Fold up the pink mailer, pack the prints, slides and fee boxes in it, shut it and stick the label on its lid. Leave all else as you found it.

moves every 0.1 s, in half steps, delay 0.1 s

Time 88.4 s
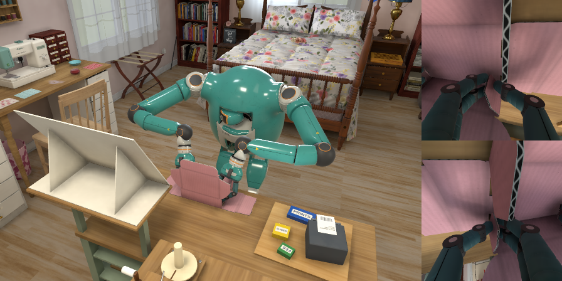C532 R473716506501586449594481471000t500495643i512509647m488507647e413667581 L511714491464588470586519452012t500514644i512485647m488486646e606663492

L514462491514498499500t500530500i500474499m500475500
R496512500502502501500 L523462492520494501500t500529501i500473500m500474501
L528468495526488507500t500524500i500476500m500474500
R498514499t500513494i500479489 L532480499529484513500t500514500i500485500e553480510
L536488501532482517500e563486518
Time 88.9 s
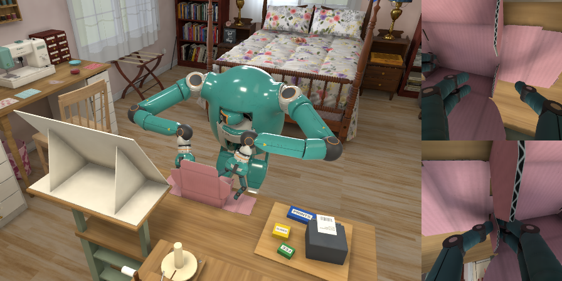C532 R473716506501585448594481470000t500495643i512509647m488507647e413667581 L517705490461591484588531464085t500552645i512450647m488451647e615656492

L537490504534480518500
R496512498 L536490501534480518500
L535494503534480516500
L533494502534480516500
L531494501534478516500
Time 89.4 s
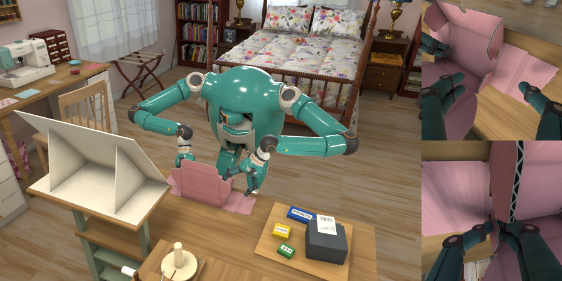C532 R473716506501585448594481470000t500495643i512509647m488507647e413667581 L526702491450586502586550491090t500554645i512448646m488447646e628655498

L524498502535478514500
Rt500512495i500478488m500478489 L515504501536478513500
L504508500536478510500
L500512500535476507500
L497514501536476505500
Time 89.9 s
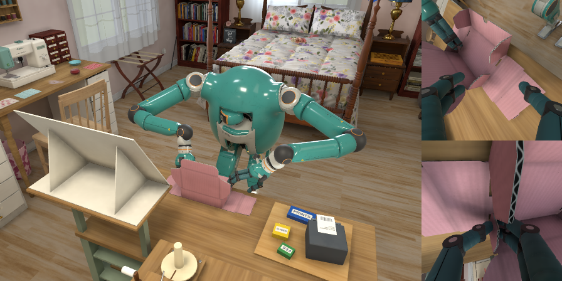C532 R473716506501585448594481470000t500495643i512509647m488507647e413667581 L530703492437576519577556531090t500554645i512448646m488447646e638656504

L497514501537476506500
L497514501537478506500
L497514501536478505500
L497514501535476507500
L497514501535476507500
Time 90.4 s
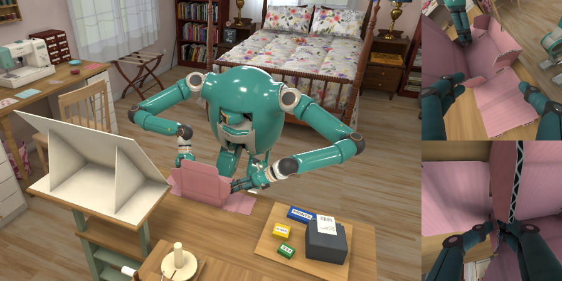C532 R473716506501585448594481470000t500495643i512509647m488507647e413667581 L529706493429565528565544562090t500554645i512448646m488447646e639661506

L497514501536476505500
L497514501536476505500
Rt500511496i500477487m500478488 L497514501535478507500e508516511
L497512501533480506500
L497510501525484504500
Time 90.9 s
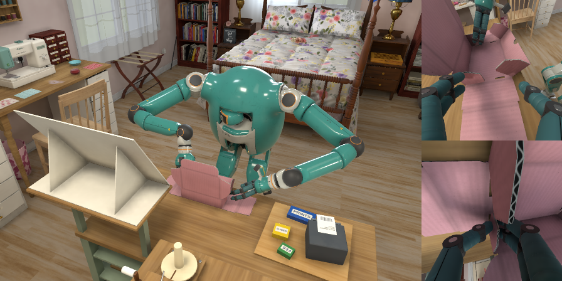C532 R473716506501585448594481470000t500495643i512509647m488507647e413668581 L529709493419551530546522586090t500554645i512448646m488447646e641666509

L499506502517490502500
L500504500
hold
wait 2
Lt500503500i500497500m500497500
Lt500515499i500484499m500484499
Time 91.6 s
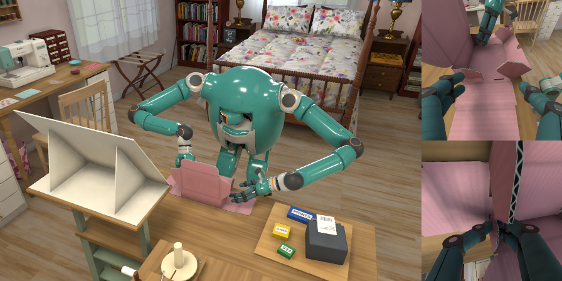C532 R473716506501585448594481470000t500494643i512509647m488507647e413668581 L529710494417547530541514590090t500554645i512448646m488447646e642668510

Lt500532492i500469493m500469493
Lt500539484i500458484m500458484
Lt500531483
Ri500477486 Lt500518488i500480488m500480488
Lt500510493i500491494m500491494
